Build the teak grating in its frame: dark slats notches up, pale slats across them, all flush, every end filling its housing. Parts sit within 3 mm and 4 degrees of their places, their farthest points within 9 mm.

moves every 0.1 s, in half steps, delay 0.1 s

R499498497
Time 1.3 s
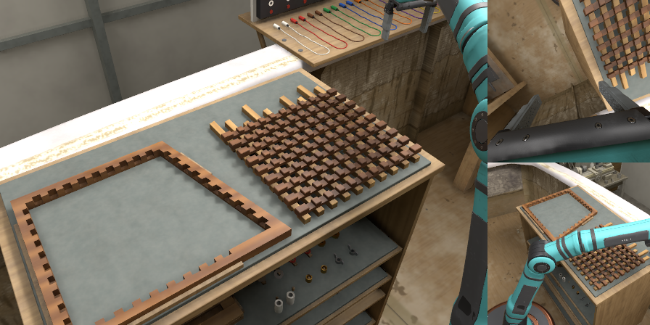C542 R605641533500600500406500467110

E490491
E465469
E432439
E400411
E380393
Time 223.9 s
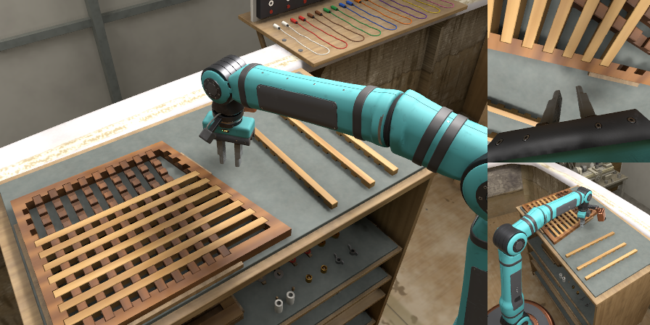C542 R491682451500600500403500526028

R624496567502460500500
R624496565502460500500
R625498564500460498500
R623496566502460498500
R624496565502460498500
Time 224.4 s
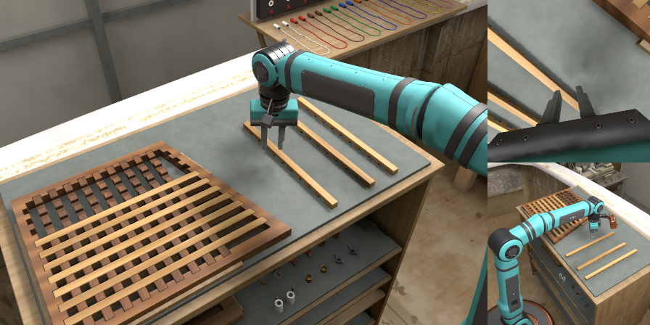C542 R517682465499600500400499496028

R624498565502460500500
R623498564500458500500
R624500567500458500500
R623500565501460498500
R616506561501462498500
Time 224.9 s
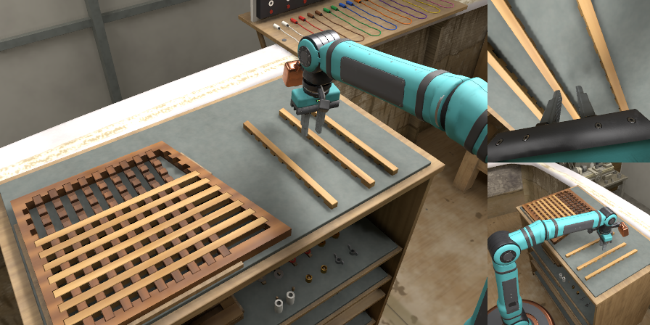C542 R543682479499600500406499466028

R604512556503466499500
R578518541503474499500
R551522527501482498500
R526516511
R511508505
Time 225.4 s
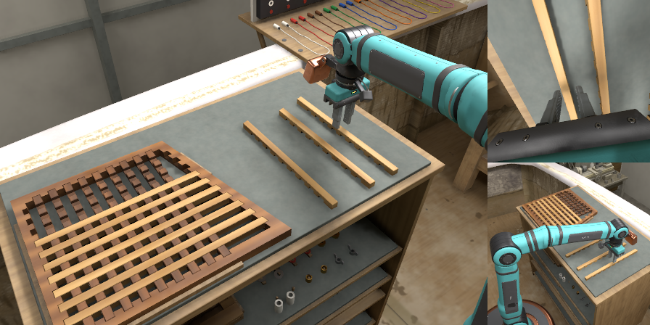C542 R563685490500600500416500446028

hold
hold
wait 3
R498498496
hold
hold
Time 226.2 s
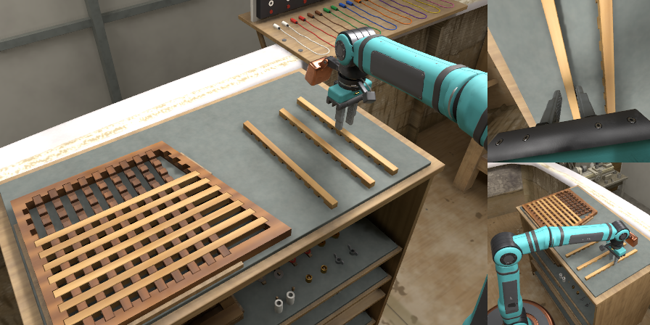C542 R564687491500600500417500444028

hold
hold
R501510498
R501520498
R499526497
R499524497
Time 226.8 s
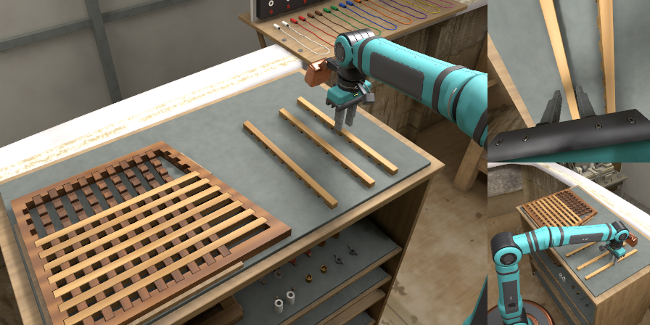C542 R564688491500600500417500444028

R499516497
hold
hold
hold
hold
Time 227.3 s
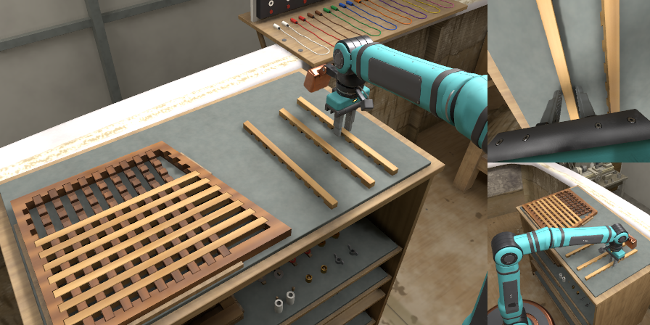C542 R564692491500600500417500444028

R501498498500500500472
hold
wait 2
R501488498
R501474498
R487452494500504500500
